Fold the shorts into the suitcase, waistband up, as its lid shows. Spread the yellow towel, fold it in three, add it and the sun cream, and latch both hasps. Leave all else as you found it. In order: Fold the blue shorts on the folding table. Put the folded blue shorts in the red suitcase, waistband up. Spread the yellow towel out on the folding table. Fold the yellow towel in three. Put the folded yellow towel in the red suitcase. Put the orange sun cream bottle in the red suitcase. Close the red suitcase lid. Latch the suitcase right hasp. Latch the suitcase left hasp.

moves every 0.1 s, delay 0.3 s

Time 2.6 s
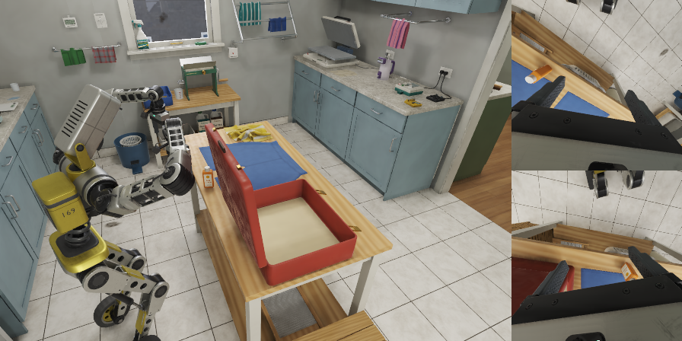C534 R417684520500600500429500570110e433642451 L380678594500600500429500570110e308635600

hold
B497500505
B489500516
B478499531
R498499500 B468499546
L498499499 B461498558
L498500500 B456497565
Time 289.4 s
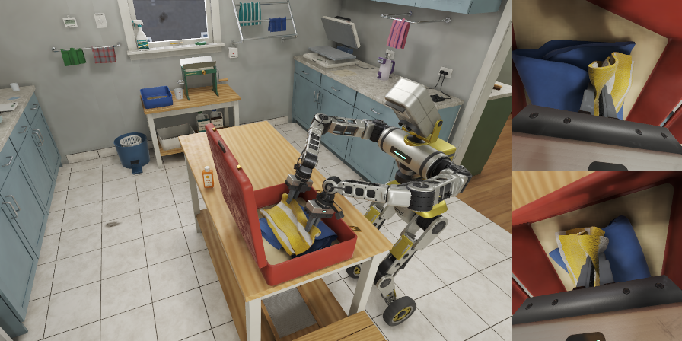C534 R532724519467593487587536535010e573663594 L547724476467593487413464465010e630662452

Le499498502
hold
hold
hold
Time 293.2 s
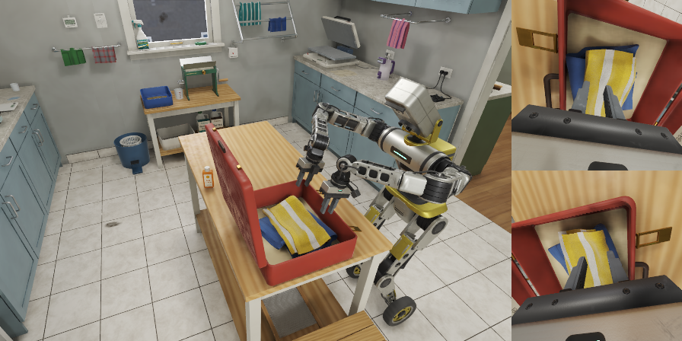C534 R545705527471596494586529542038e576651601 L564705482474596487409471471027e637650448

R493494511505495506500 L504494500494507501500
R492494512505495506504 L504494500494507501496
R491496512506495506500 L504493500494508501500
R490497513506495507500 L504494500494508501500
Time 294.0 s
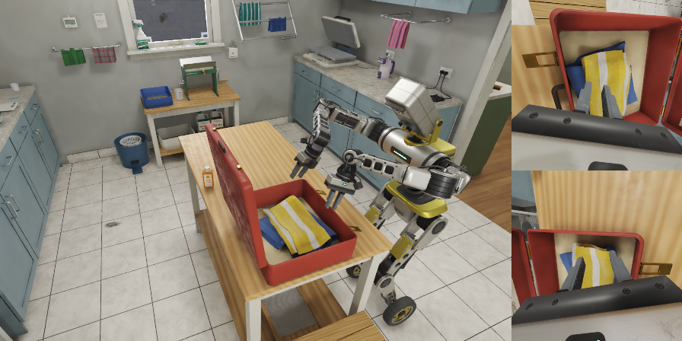C534 R538700537455589503573535558045e577648606 L567699482468592476406466497020e640645448

R482502520506494507500 L505498500493509501500
R479502522507494507504 L505499500492509501496
R477502522507494508500 L506499500492509501500
R475503522507494508503 L506499500493509501500
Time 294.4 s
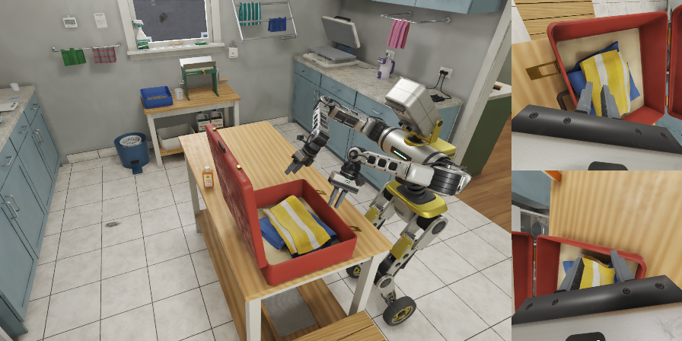C534 R531700546444583506562536569050e579647613 L569697482462588471408465516017e642642448

R475504522507494507500 L505499500493510501500
R474504522507494507500e503503513 L505499499492510501497
R474503521506493508500 L506499500492509501500
R474503518506493508505 L506499500492509501500
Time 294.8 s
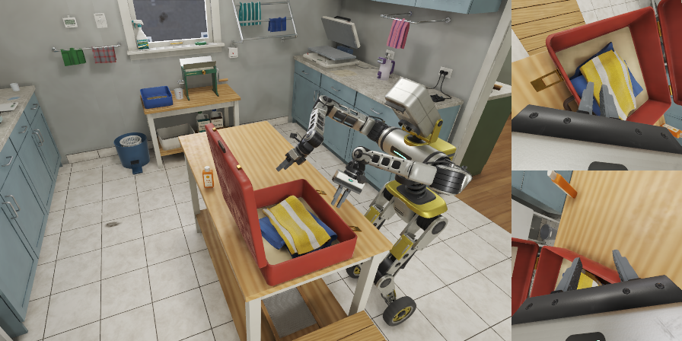C534 R521701556434575509551535579057e579650619 L572697482456583467412466533013e644641447

R475504516507494508500 L506500500492510501500
R476505514507494508500 L506500499493510501500
R477505512506494508500 L506499499493509501500
R477506511506494507504 L506499500492509501503
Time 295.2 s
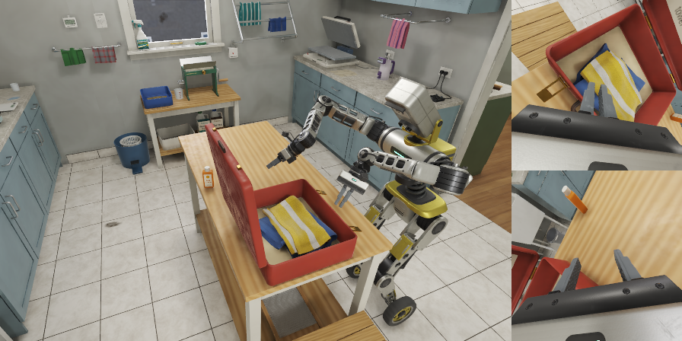C534 R509703564425566509539532587062e580652624 L575696482449578463418470550009e646640446

R477507510507494507500 L507500500492509501503
R477507509507494507500 L507500499493509501491e508495497
R477508508506494507500 L506500499493509501500
R477509507506494507504e496516501 L506499500493508501500
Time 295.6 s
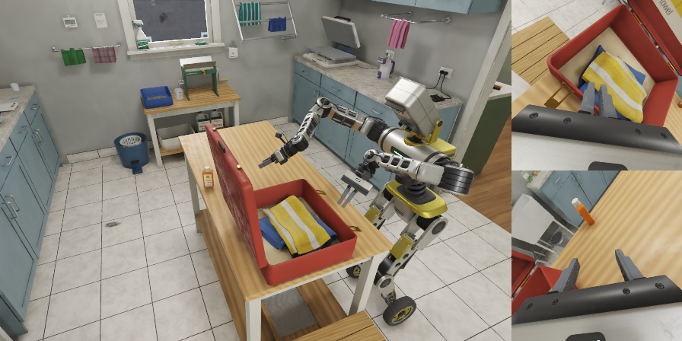C534 R499705570418556508527526593066e579656625 L577696482443573463427476564012e649639444

R477510506506494507500 L506500500494508501500
R477510506505494507500 L505500499494508501500
R478510504505495507500 L506500499494508501500
R479510503505495506500 L506500499494508501500
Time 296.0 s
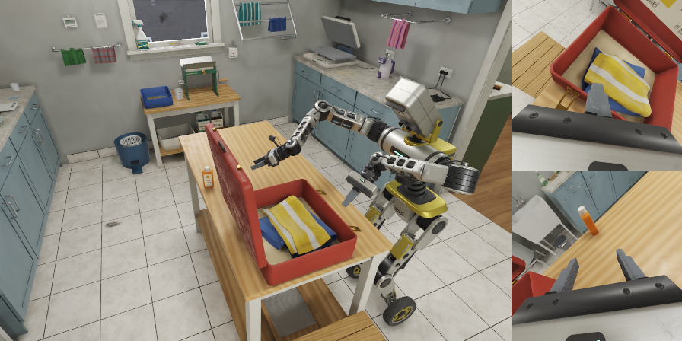C534 R488709573412546505516519597070e578661625 L580696482436568463437482575000e652638443

R479510502505495506500e497519496 L505500499494507501500
R480510502505495506500 L505500500494507501500
R481511502505496505500 L505500500495506500500
R482509501504496505500 L505499499495506500500
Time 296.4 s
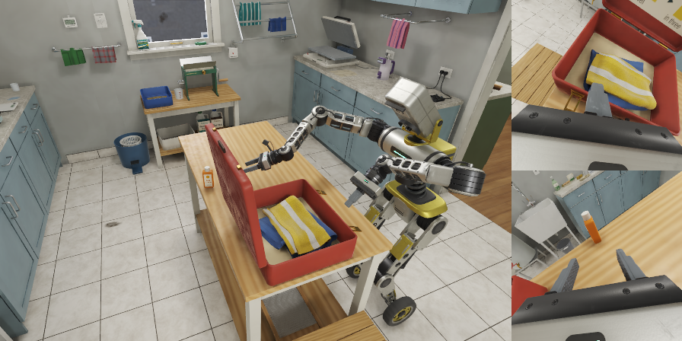C534 R478713575407537501506512599070e576668622 L583696481431563465447488584000e655638441

R484509500504496505500 L504500499495506501500
R485509500504496505500 L504500500496505501500
R486508499503497504500 L504500500496505500500
R488507500503497503500 L503500499496504500500
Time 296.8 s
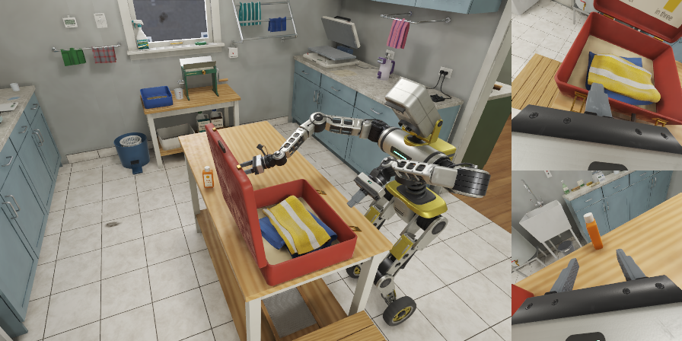C534 R471718575405531498500506600070e574673619 L585696481428560467455494589000e657638440

R493503500 L502500499
R498501500
hold
hold
